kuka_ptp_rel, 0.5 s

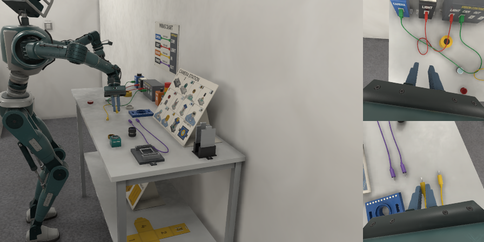R joints 97 56 -119 104 70 -90 147, 429 -389 50, -3 -49 -87, -100 9 -1, 12. L joints 70 43 -60 113 66 -98 51, 487 165 174, 34 -7 -94, -18 -98 1, 26. Torso joints 417. Base. Camera 68 -2061 572, 38 87 -32, 92 -39 4

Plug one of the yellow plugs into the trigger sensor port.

R: PTP_REL {A1 10.12, A2 -5.01, A3 2.04, A4 0.55, A5 1.22, A6 0.86, A7 -22.72}
R: GRIP(0.0)
L: PTP_REL {A1 0.42, A2 -0.14, A3 0.18, A4 -0.09, A5 0.36, A6 -0.41, A7 0.02}
SET_torso({t1 -3.5})
